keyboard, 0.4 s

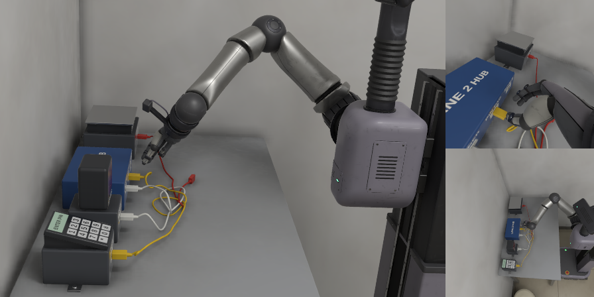R -149 564 1400, -54 83 -15, 1 18 98, 23, tips 13 22 104, 20 57 105, 5 57 105, -8 34 55. Base. Camera 649, 2 35 94, 100 -6 0

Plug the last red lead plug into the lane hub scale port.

> d32 r7 w7 e9
